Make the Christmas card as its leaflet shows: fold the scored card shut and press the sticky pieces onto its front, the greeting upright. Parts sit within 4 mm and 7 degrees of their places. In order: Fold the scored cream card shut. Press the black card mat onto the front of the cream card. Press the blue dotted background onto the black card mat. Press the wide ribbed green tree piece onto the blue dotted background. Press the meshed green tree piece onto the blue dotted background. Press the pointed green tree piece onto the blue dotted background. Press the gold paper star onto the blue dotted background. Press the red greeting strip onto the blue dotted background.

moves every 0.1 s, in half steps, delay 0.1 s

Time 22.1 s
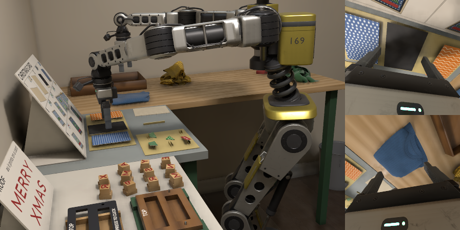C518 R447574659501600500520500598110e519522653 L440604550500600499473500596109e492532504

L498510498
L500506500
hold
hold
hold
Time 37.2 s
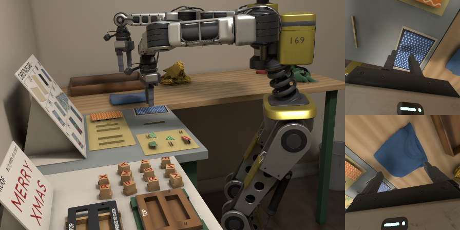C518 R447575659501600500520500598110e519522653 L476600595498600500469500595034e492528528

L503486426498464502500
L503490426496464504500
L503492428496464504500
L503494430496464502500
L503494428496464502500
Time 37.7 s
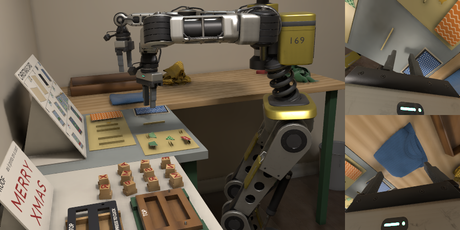C518 R447574659501600500520500598110e519522653 L477596575495600496439500579034e491523510

L503494428496464502500
L503496430496464502500
L503498430496466502500
L503498428496466502500
L505498427496464502500
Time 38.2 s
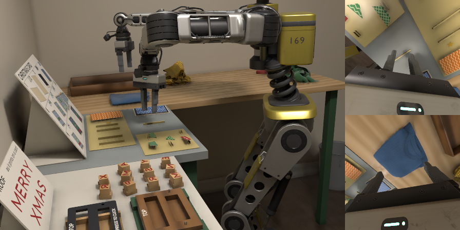C518 R447574659501600500520500598110e519522653 L478595555494599492416500555034e494521494

L505500427494464502500
L503500428494464502500
L505500427496464500500e527490452
L505502427496464500500e529494452
L505502427496464500500e531500452
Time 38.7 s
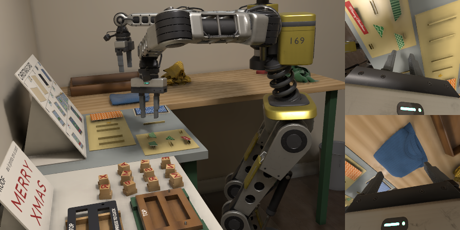C518 R447574659501600500520500598110e519522653 L479595534497599486402500520034e503519476

L505506425494464500500
L507508423494464500500
L507510423494466500500
L505512427496470500500
L504516444498478500500
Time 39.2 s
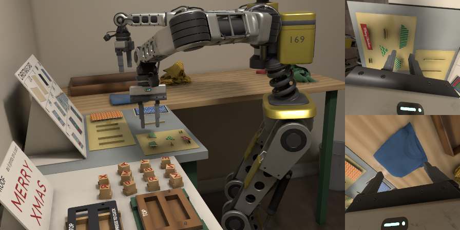C518 R447575659501600500520500598110e519522653 L480597513502598481401499488034e513521463

L503516462498488500500
L501510482
hold
hold
L502520496502498498500
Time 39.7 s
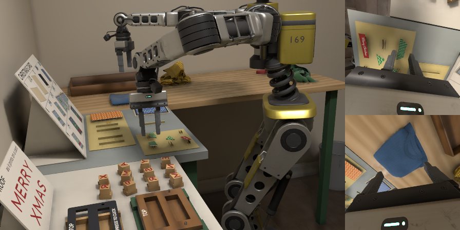C518 R447574659501600500520500598110e519522653 L481600508503598481401499483034e515522461

L503538492
L503536492
L502522496
L500512498
L500506500
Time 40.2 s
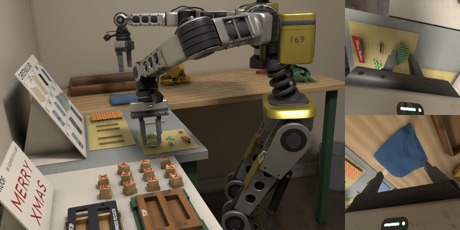C518 R447574659501600500520500598110e519522653 L481607507504598481402500482034e515524461

hold
hold
L500500500502500500482
hold
hold
hold
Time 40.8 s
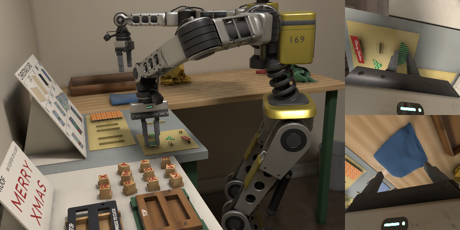C518 R447574659501600500520500598110e519522653 L481607507504598482402501482021e515525461

L500498500
L500488502500500500493
L499476508500500500504
L500470524
L499468546
L499472572502500500500e461484541
